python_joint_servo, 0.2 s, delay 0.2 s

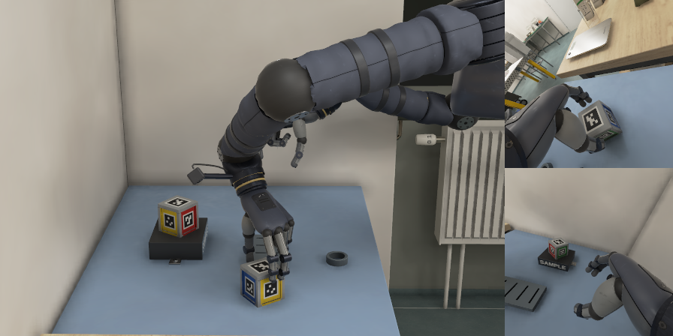R joints 15 23 -32 110 31 -53 31, 514 -33 151, 7 49 -87, 95 24 21, 63, tips 15 8 124, 23 86 125, 6 86 125, -10 40 66, -21 39 60. L joints 75 42 -114 89 89 -93 -164, 407 315 65, -2 2 -100, 83 -55 -3, 73, tips 15 -2 125, 24 -90 125, 6 -90 126, -10 -41 61, -22 -40 55. Torso joints 874. Camera -88 1504 718, 37 -86 -34, -92 -39 -1
right.servo_j([0.265, 0.409, -0.566, 1.912, 0.538, -0.924, 0.547])
right.gripper.move(0.063)
right.move_thumb(0.015, 0.008, 0.124)
right.move_index(0.023, 0.086, 0.125)
right.move_middle(0.006, 0.086, 0.125)
right.move_ring(-0.010, 0.040, 0.066)
right.move_little(-0.021, 0.039, 0.060)
left.servo_j([1.315, 0.733, -1.987, 1.546, 1.560, -1.632, -2.862])
left.gripper.move(0.073)
left.move_thumb(0.015, -0.002, 0.125)
left.move_index(0.024, -0.090, 0.125)
left.move_middle(0.006, -0.090, 0.126)
left.move_ring(-0.010, -0.041, 0.061)
left.move_little(-0.022, -0.040, 0.055)
torso.move(0.874)

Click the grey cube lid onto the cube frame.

right.servo_j([0.265, 0.409, -0.566, 1.913, 0.537, -0.924, 0.547])
right.move_thumb(0.016, 0.008, 0.125)
left.servo_j([1.374, 0.777, -1.964, 1.626, 1.585, -1.695, -2.838])
left.move_index(0.024, -0.091, 0.125)
left.move_ring(-0.010, -0.041, 0.065)
left.move_little(-0.021, -0.038, 0.058)
